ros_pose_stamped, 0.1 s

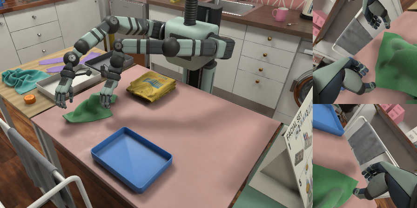R 729 -204 890, 11 5 -99, 91 40 12, 41, tips 12 13 104, 18 66 105, 3 66 105, -10 66 102. L 598 -89 870, 4 -2 -100, -95 -30 -3, 31, tips 13 -18 104, 17 -61 105, 3 -61 105, -10 -61 102. Base. Camera 1161 662 1534, -63 -51 -59, -63 78 0
right_pose: {position: {x: 0.7291, y: -0.2043, z: 0.8902}, orientation: {x: 0.548, y: 0.835, z: 0.049, w: 0.031}}
right_gripper: {position: 0.0405}
right_thumb: {thumb_x: 0.0124, thumb_y: 0.0129, thumb_z: 0.1043}
right_index: {index_x: 0.0179, index_y: 0.0659, index_z: 0.1052}
right_middle: {middle_x: 0.0032, middle_y: 0.0661, middle_z: 0.1053}
right_ring: {ring_x: -0.0104, ring_y: 0.0662, ring_z: 0.1024}
left_pose: {position: {x: 0.5978, y: -0.0888, z: 0.8699}, orientation: {x: -0.807, y: 0.590, z: -0.023, w: 0.005}}
left_gripper: {position: 0.0306}
left_thumb: {thumb_x: 0.0128, thumb_y: -0.0177, thumb_z: 0.1042}
left_index: {index_x: 0.0174, index_y: -0.0609, index_z: 0.1051}
left_middle: {middle_x: 0.0033, middle_y: -0.0609, middle_z: 0.1051}
left_ring: {ring_x: -0.0103, ring_y: -0.0613, ring_z: 0.1024}
base: {forward: 0.0000, left: 0.0000, turn_left: 0.000}

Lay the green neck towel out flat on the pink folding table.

right_pose: {position: {x: 0.7456, y: -0.2009, z: 0.8809}, orientation: {x: 0.542, y: 0.838, z: 0.052, w: 0.031}}
right_gripper: {position: 0.0403}
right_thumb: {thumb_x: 0.0123, thumb_y: 0.0128, thumb_z: 0.1043}
right_index: {index_x: 0.0179, index_y: 0.0655, index_z: 0.1052}
right_ring: {ring_x: -0.0105, ring_y: 0.0660, ring_z: 0.1024}
left_pose: {position: {x: 0.5992, y: -0.0875, z: 0.8595}, orientation: {x: -0.818, y: 0.574, z: -0.014, w: 0.002}}
left_gripper: {position: 0.0311}
left_thumb: {thumb_x: 0.0129, thumb_y: -0.0168, thumb_z: 0.1045}
left_index: {index_x: 0.0174, index_y: -0.0607, index_z: 0.1051}
left_middle: {middle_x: 0.0033, middle_y: -0.0608, middle_z: 0.1052}
left_ring: {ring_x: -0.0103, ring_y: -0.0610, ring_z: 0.1024}
base: {forward: -0.0001, left: 0.0000, turn_left: 0.000}
